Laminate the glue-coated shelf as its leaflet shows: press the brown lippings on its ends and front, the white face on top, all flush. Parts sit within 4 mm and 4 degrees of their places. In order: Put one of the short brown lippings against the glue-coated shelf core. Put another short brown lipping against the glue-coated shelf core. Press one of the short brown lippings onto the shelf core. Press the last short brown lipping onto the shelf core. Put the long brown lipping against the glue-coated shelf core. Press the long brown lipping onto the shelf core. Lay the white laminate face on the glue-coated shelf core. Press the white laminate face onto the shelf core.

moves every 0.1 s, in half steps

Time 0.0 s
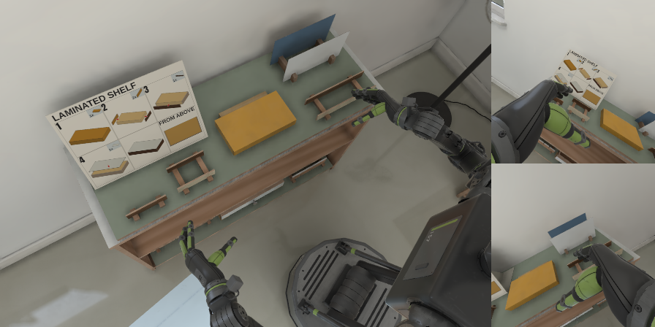C568 R594743397419559507514508599096t515488623i521606624m504606625r487607622l472604602e688763365 L486731296524547585595506470096t515512623i521394624m504394625r487393622l472396602e545764217

R501498499 L501498499
B501502499
B505508496
B510515491
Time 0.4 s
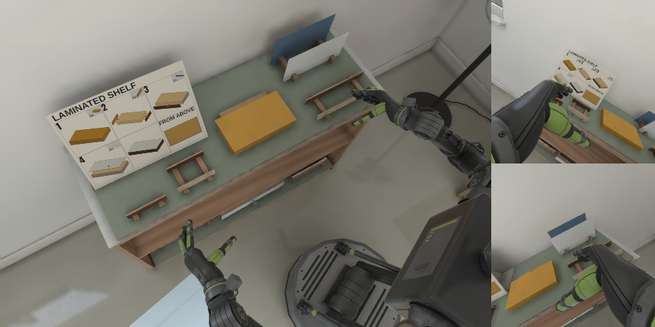C568 R593744397419558507515508599096t515488623i521606624m504606625r487607622l472604602e687763364 L485731297525547585595507469096t515512623i521394624m504394625r487393622l472396602e543764217

B515523486
B519530483
B524537479
B528542476
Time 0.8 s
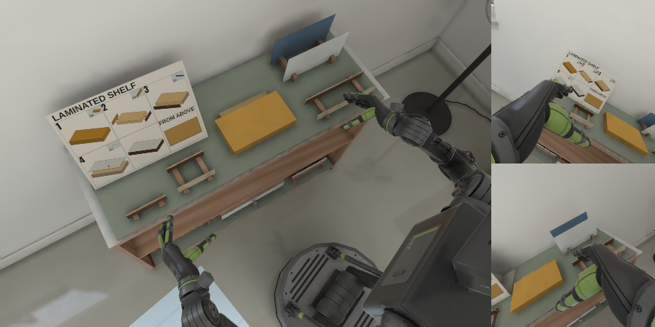C568 R585743393420559512520508598096t515488623i521606624m504606625r487607622l472604602e678763357 L471731299529547583593506464096t515512623i521394624m504394625r487393622l472396602e527764216

B531547473
B533551470
B536555468
B538557467
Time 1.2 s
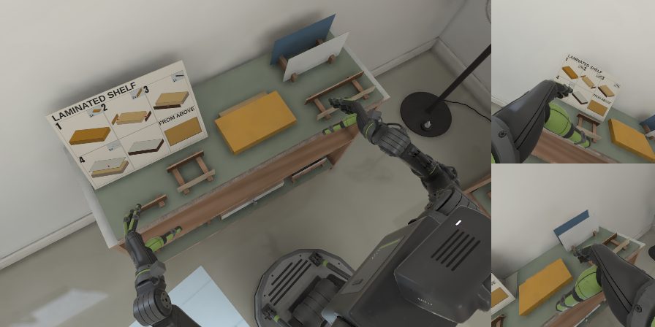C568 R571743389421559519529508595096t515488623i521606624m504606625r487607622l472604602e661763344 L449731305537547580589506455096t515512623i521394624m504394625r487393622l472396602e498764218

B539558466
B539558466
B538558466
B537556467
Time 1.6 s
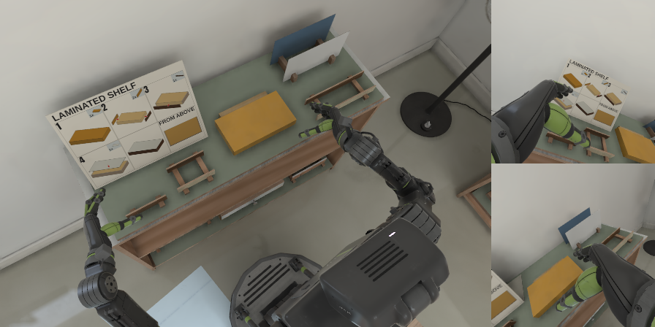C568 R554743385424559527539508592096t515488623i521606624m504606625r487607622l472604602e640763332 L424732315545547576584506446096t515512623i521394624m504394625r487393622l472396602e465764223

B536553469
R503498495 B533551471
B529546474
B526541477
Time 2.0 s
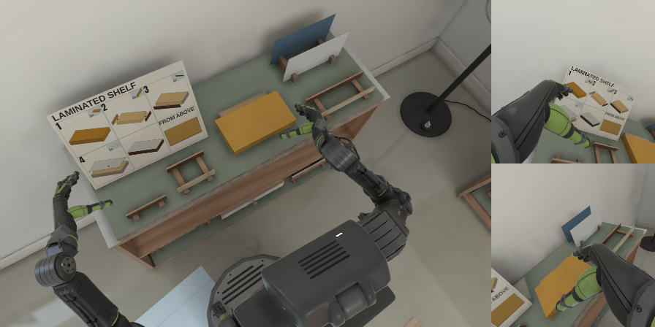C568 R543743384426559533546508589096t515488623i521606624m504606625r487607622l472604602e620763323 L408731324551547572580506440096t515512623i521394624m504394625r487393622l472396602e437764229

B523534480
B518527484
B513520488
B508513492
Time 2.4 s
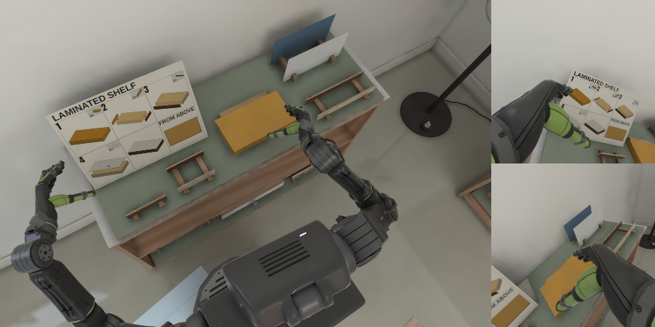C568 R534744384428559537550508586096t515488623i521606624m504606625r487607622l472604602e609763319 L396731331555547569576506436096t515512623i521394624m504394625r487393622l472396602e421764234

hold
hold
hold
hold
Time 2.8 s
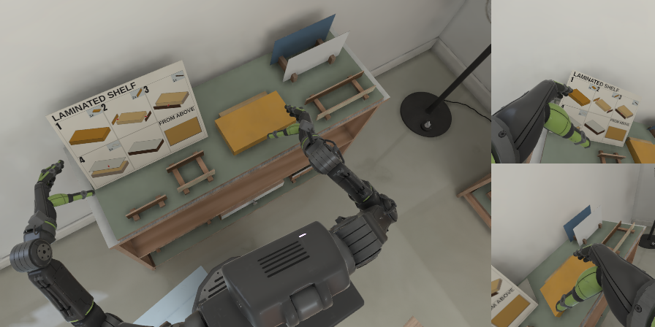C568 R534743383428559537551508586096t515488623i521606624m504606625r487607622l472604602e608763318 L396731331555547569576506436096t515512623i521394624m504394625r487393622l472396602e419764235

hold
hold
hold
hold
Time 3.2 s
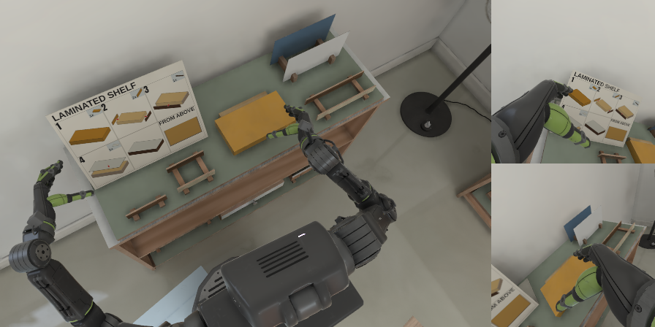C568 R534743383428559537551508586096t515488623i521606624m504606625r487607622l472604602e608763319 L396731331555547569576506436096t515512623i521394624m504394625r487393622l472396602e419764235

hold
hold
Li501500500r500507501l500501500
Li502500500m501500500r500533498l502518507
Lm502500500r502561474l505549500
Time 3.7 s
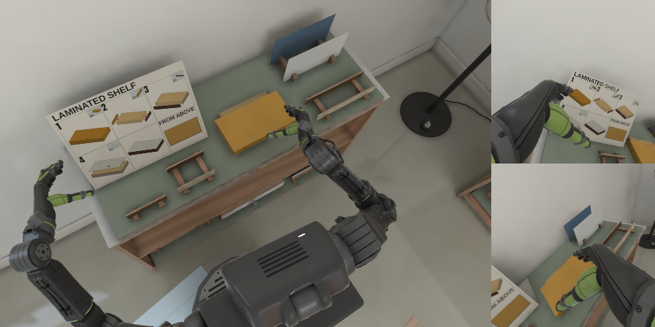C568 R534743383428559537551508586096t515488623i521606624m504606625r487607622l472604602e608763318 L396731331555547569576506436096t515512623i522395624m504394625r487404623l472400604e419764235

Li502500500r502555453l507563475
Lr504531452l505544455
Lr502506471l503516461
Lr500501488l501501481
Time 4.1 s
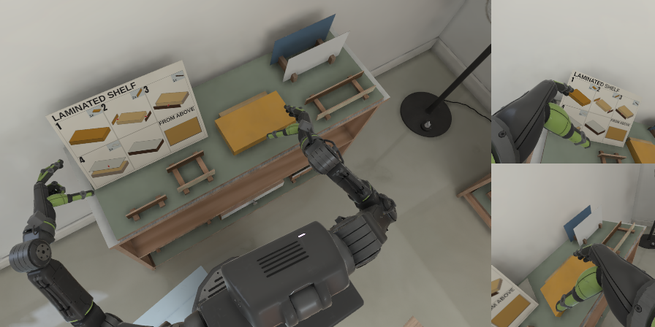C568 R534743383428559537551508586096t515488623i521606624m504606625r487607622l472604602e608763318 L396731331555547569576506436096t515512623i524395624m506394625r490460572l478462568e419764235

Lr500500494l501500493
Ll501500496
Ri501500500r500494501l500499500 Ll500499497
Ri502500500m501500500r500467498l502482507
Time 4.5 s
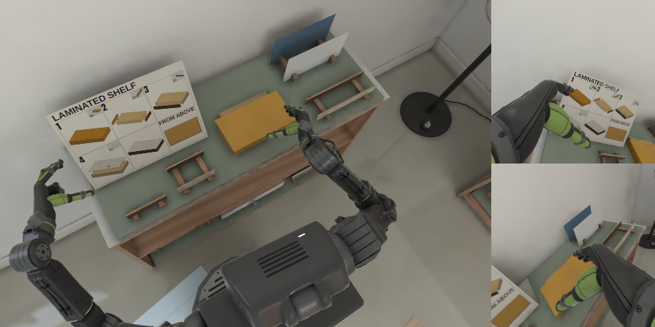C568 R534743383428559537551508586096t515488623i521606624m504606625r487607622l472604602e608763318 L396731331555547569576506436096t515512623i524395624m506394625r490460566l479461561e419764235

Rm502500500r502438474l505451500
Ri502500500m502500500r502444453l507437475
Rr503469452l505456455
Rl503483458
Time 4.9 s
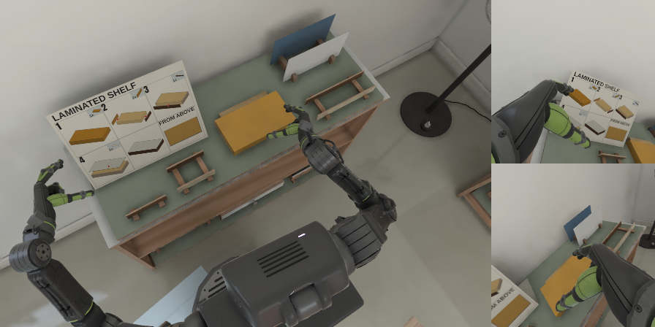C568 R534743383428559537551508586096t515488623i524605624m506606625r490541580l478539582e608763318 L396731331555547569576506436096t515512623i524395624m506394625r490460566l478461560e419764235

Rl500499479
Rl501500496
R482498505500498496500t500510501i500486501m500489500r500500496l501501498 L497504492496500503500t500490501i500514501m500511500
R453498520502492487500t500512501i500485501m500488500 L493508481489502513500t500488501i500515501m500512500
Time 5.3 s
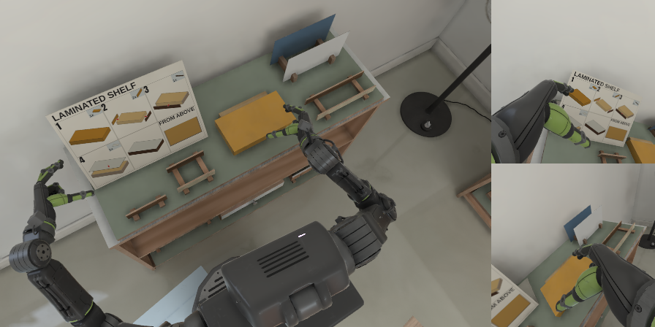C568 R532743384429560537550507586096t515490624i524602625m506604625r490540570l479538562e607763320 L396731330554548569576506436096t515510624i524398625m506396625r490460566l478461560e419763234

R425500535502488481500t500513501i500487500m500488500l500501498 L489514472482504520500t500487501i500513500m500512500
R410500545500486476500t500512500i500489500m500488500 L486520469477504525500t500488500i500511500m500512500
R402500548500486476500t500513500i500488500m500488500 L488520465476504526500t500487500i500512500m500512500
R402500548501484474500t500512500i500488500m500488500 L490520464475506528500t500488500i500512500m500512500
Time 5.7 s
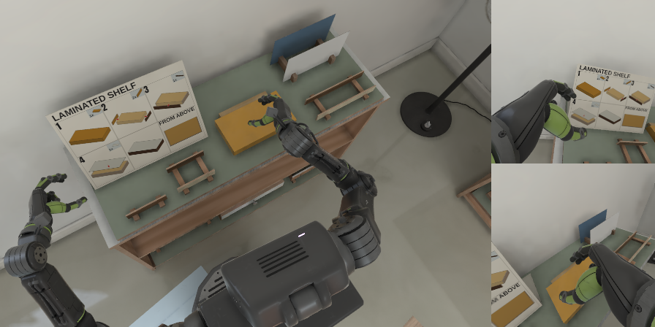C568 R515744393436570531542499591063t515507624i524584626m506587625r490540567l479539560e591759337 L393736324546567559573509432063t515493624i524417626m506413625r490460566l478461560e414759228

R401500544501484474500t500512500i500488500m500488500 L490520464474506527500t500488500i500512500m500512500
R401500544501484474500t500511500i500495500m500488500 L490520464474506527500t500489500i500505500m500512500
R399504540502482472500t500510500i500495500m500493500 L488520465475504528500t500490500i500505500m500507500
R399506536501482470500t500502500i500496500m500495500 L490522466475504528500t500498500i500504500m500505500
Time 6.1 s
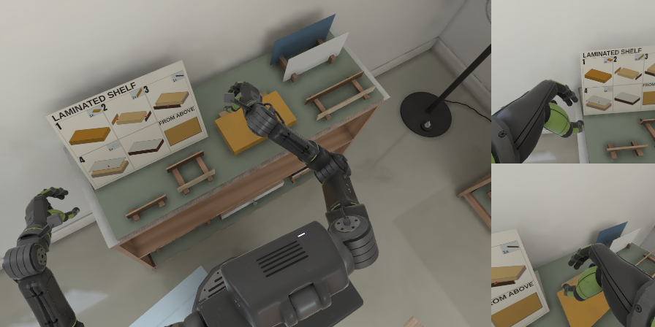C568 R494745403449582524530490595038t515520624i524574626m506573625r490540567l479539560e570752348 L391741316532585543568511428038t515480624i524427626m506427625r490460566l478461560e410753222

R400506528501482470500t500503500m500497500 L490522464476506526500t500497500m500503500
R405508519503482470500t500502499m500497499r500501499 L490520464476506526500t500498499m500503499
R411510506503482470500t501513497i499494498m500493498r500500497l500500498e431458516 L490520464475504528500t501487497i499506498m500507498r500500498l501500498
R418512496501480470500t500503500i500498500m500498500r500500499l501500500 L492522465474504527500t500497500i500502500m500502500r500501500l501500500
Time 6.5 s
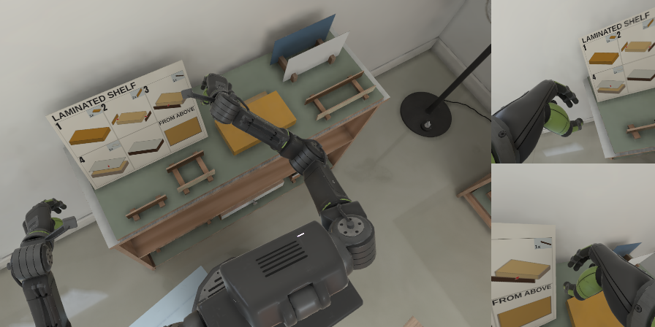C568 R475747408467592520514484598028t515525624i524569625m506569625r490540566l479539559e551743353 L388746309514596525564511424028t515475624i524431625m506431624r490460565l479461559e407749217

R423514485501480470500t501508499i499495499m500496499r500500498l500500498 L492524465474506527500t501492499i499504499m500504499r500500499l500500498
R431516474501482470500t499495502i500503501m500503501r500500501l500500501 L492524465475506528500t499505501i500497501m501497501r500500501l500500501
R438518459501482470500 L492524465476504526500
R446520445501480470500 L490524464476504526500t499506501
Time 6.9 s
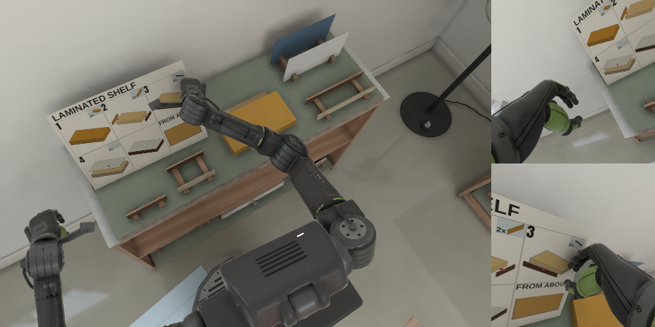C568 R460750403487598517496482598027t515527624i523568625m506569625r490540566l478539559e536736352 L385751301494600506559509420026t515473624i523432625m506432625r490460565l479461559e405744212

R455522432502480468500t500497500 L492524465475506528500
R463522420504482469500 L492524465474506527500
R468526409501482470500 L491526467474504527500
R472528405501482470500 L491526467476504526500
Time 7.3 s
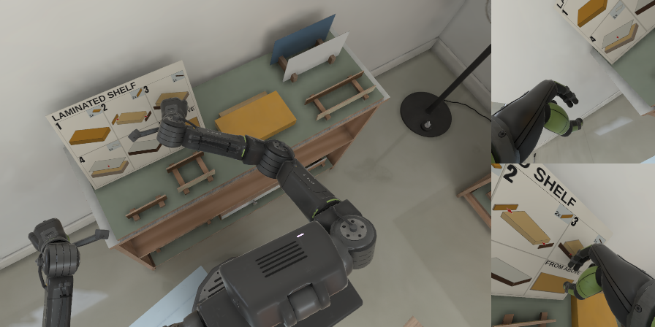C568 R453755387508598519478484596031t515524624i523569625m506570625r490540566l478539560e526735347 L383756294473596488555505416030t515476624i523431625m507431625r490460566l479461560e404740208

R473528403501482470500e470500479 L491524467479504525500
R474530406502480468500e469484485 L493522472482504520500
R478536416502480468500e471474491 L493518477486502515500
R482546431499482469500e473474492 L495514482488502512500
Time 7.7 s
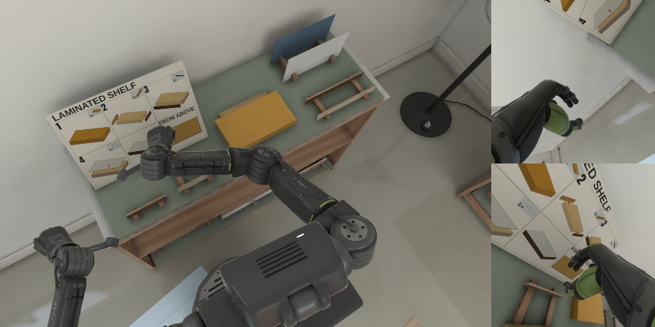C568 R449761370525594522463488592031t515524624i523569625m506570625r490540566l478539560e518732342 L381760289459588477552502415030t515476624i523431625m507431625r490460566l479461560e404738205

R487554449499484471500e478482490 L497508488491502509500
R493556468500486476500e486488493
R498550486501488480500e494498495
R501538494500492487500e499504497
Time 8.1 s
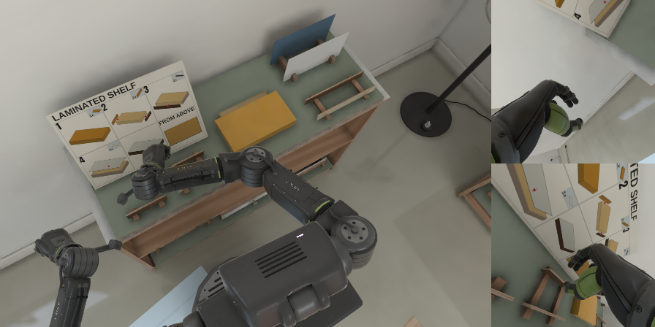C568 R447774361543586527451497587031t515524624i523569625m506570625r490540566l478539560e513730339 L381761287454585473551500414030t515476624i523431625m507431625r490460566l479461560e403737204

R500524496499496493500
hold
L498502495
hold
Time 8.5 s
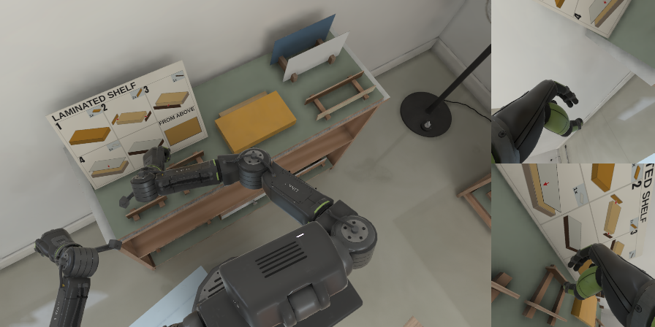C568 R448777361545585527449499586031t515524624i523569625m506570625r490540566l478539560e513730338 L381761287454585473551500414030t515476624i523431625m507431625r490460566l479461560e403737204

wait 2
R498500499
hold
L498502495
hold
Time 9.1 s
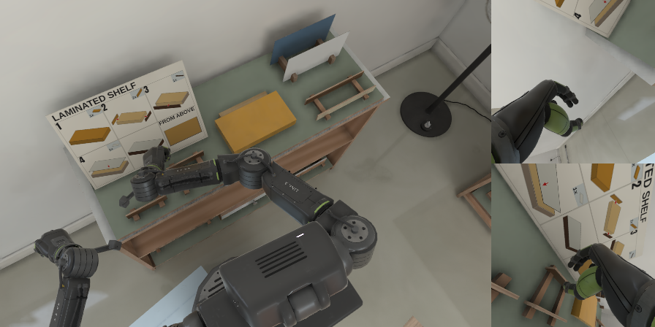C568 R448777361545585527449499586031t515524624i523569625m506570625r490540566l478539560e513730339 L380761287454585473551500414030t515476624i523431625m507431625r490460566l479461560e403737204

L498502495
hold
hold
R498518499t500505500i500495500m500496500
R497538501t500506500m500495500
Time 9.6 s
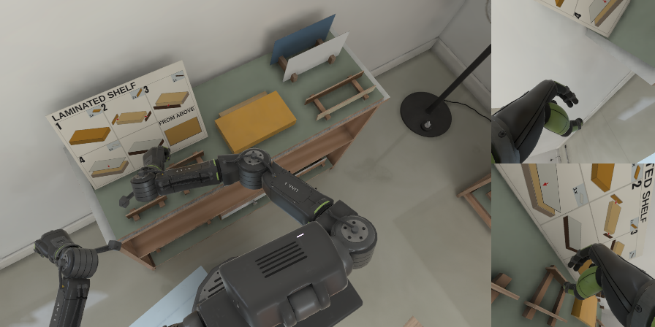C568 R448778361545585527449499586029t515524624i523568626m506569625r490540566l478539560e513731338 L380761286454585473551500414030t515476624i523431625m507431625r490460566l479461560e404737204

R498546504503500499500i500495500
R498542504t500505500i500495500m500495500
R497538501t500504500i500495500m500495500
R498530499500500500500t500504500i500494500m500495500
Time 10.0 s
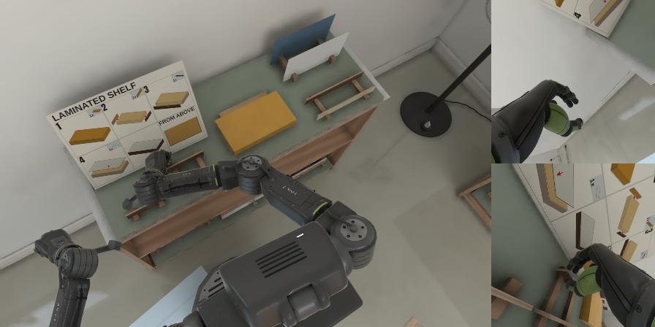C568 R447787362545585528449499586016t515531624i523562626m506562625r490540566l478539560e512735336 L380761286454585473551500414030t515476624i523431625m507431625r490460566l479461560e404737204

R498518499t500504500i500494500m500495500
Rt500505500i500494500m500495500
Rt500505500i500494500m500495500
Rt500505500i500494500m500495500
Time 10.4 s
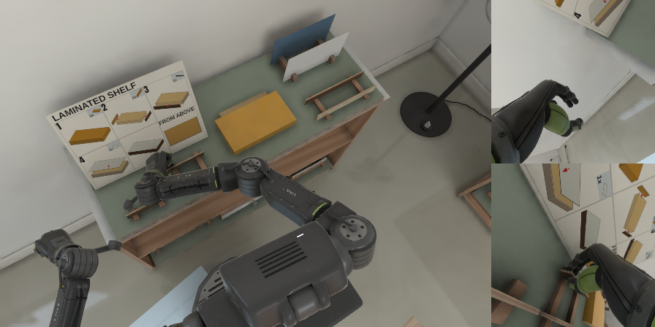C568 R447789363545585528449499586006t515536625i524556626m506557625r490540566l478539560e512736335 L380761286454585473551500414030t515476624i523431625m507431625r490460566l479461560e404737204

Rt500505500i500499499m500495500
Rt500503499i499496498m500499499
Rt500507497i499493497m500498498r500501499l501500499
Rt501512495i498491497m500496497r500500497l501500497
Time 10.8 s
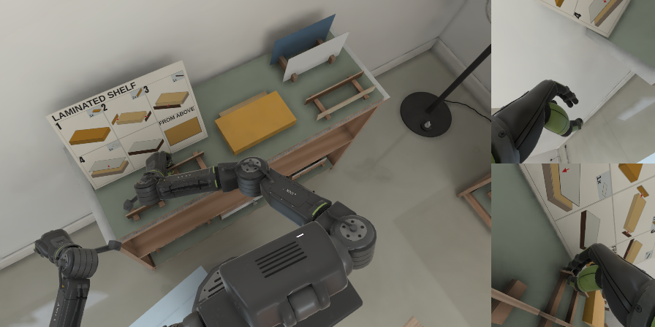C568 R447789363545585528449499586002t515537625i524555626m506554625r490540566l478539559e512736335 L380761287454585473551500414030t515476624i523431625m507431625r490460566l479461560e404737204

Rt501513495i498491497m500495497
Rr500500497
R498496495i498491497r500500497l501500498
R498478495l501501498
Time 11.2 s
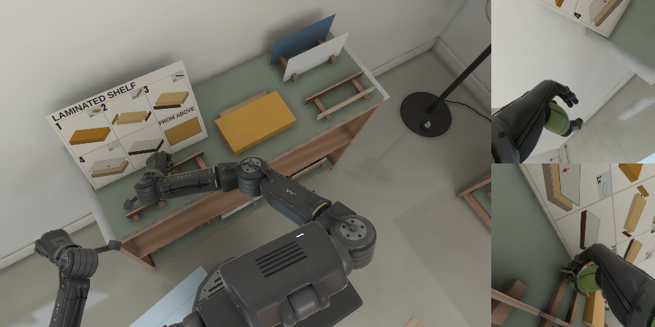C568 R447789363545585528449499586001t515539624i524554626m506554625r490540562l479539556e512736335 L380761287454585473551500414030t515476624i523431625m507431625r490460566l479461560e404737204

R499456497r500500497l501501498
R499444497r500500497l500500498
R498444499e506472520
R498448499t502512496m499494497r500501497l500500498e505462522
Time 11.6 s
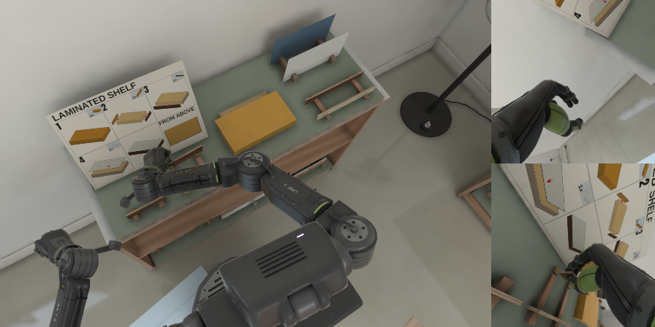C568 R447779362545585528449499586000t515538624i524553626m507555625r490540559l479540554e512731338 L380761286454585473551500414030t515476624i523431625m507431625r490460566l479461560e404737204

R498458499e503460521
R499476497e504474515
R499492497r500501499l500501499
hold
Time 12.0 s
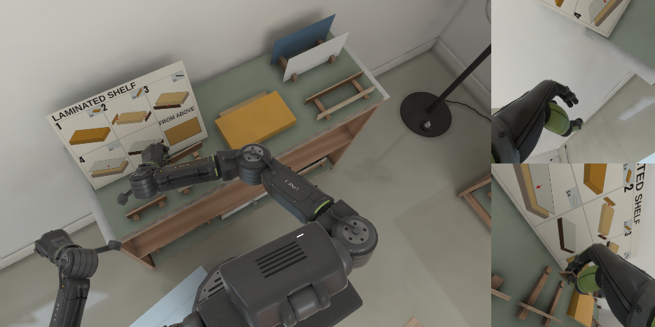C568 R447773362545585528449499586000t515538624i524553626m506555625r490541557l479540552e512725340 L380761286454585473551500414030t515476624i523431625m507431625r490460566l479461560e404737204

hold
Rt503512496r499501499l500501499
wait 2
R498500495
hold
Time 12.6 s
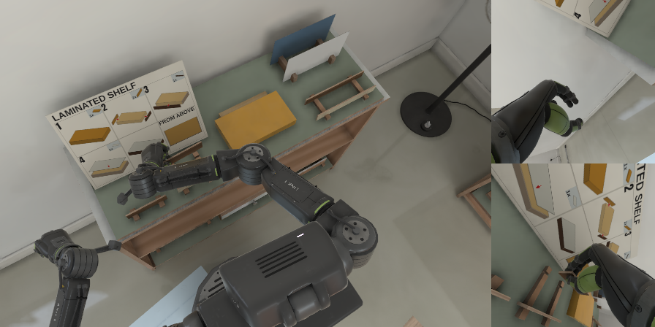C568 R447773362545585528449499586000t515538624i524553626m506555625r490542556l478542551e512726340 L380761286454585473551500414030t515476624i523431625m507431625r490460566l479461560e404737204

hold
hold
B500497500
B501490500
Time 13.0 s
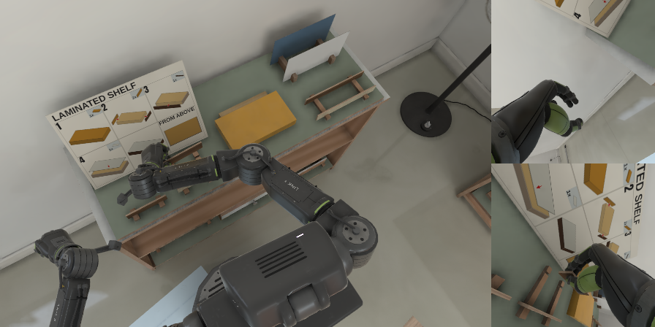C568 R447773362545585528449499586000t515538624i524553626m506555625r490542556l478542551e512726340 L381762287455585473551500414030t515476624i523431625m507431625r490460566l479461560e404737204

B502479500
B504467499
B505457498
B505449498
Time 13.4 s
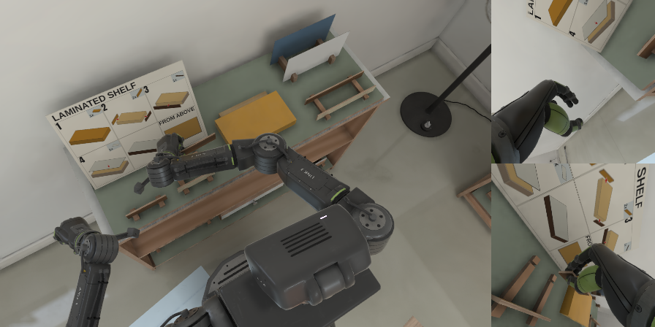C568 R458773370546585528450499586000t515538624i524553626m506555625r490542556l478542551e523726348 L391761295454585473551500414030t515476624i523431625m507431625r490460566l479461560e414737213

B506442499
B507437499
B507435499
B507435498
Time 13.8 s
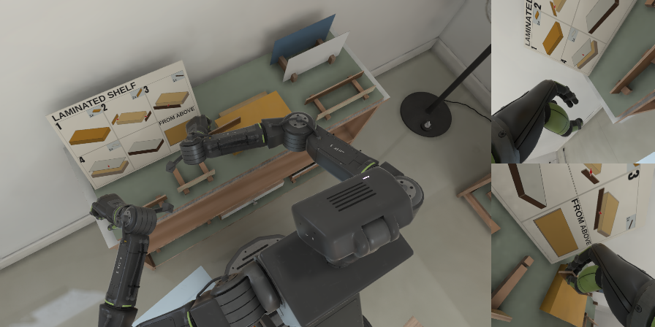C568 R482773389546584528450499587000t515538624i524553626m506555625r490542556l478542551e545726365 L414762313455585473551500414030t515476624i523431625m507431625r490460566l479461560e435737229

B506436498
L506496501 B506439498
B506443498
B505451499
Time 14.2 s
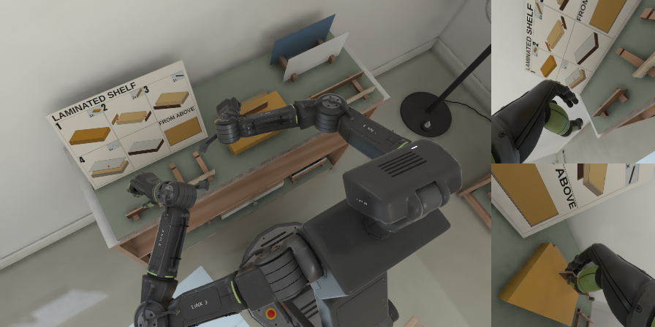C568 R504773405546585527450499587000t515538624i524553626m506555625r490542556l478542551e568726381 L437762330454585474550500413030t515476624i523431625m507431625r490460566l479461560e456738246

B504460499
B503470499
B502480500
hold
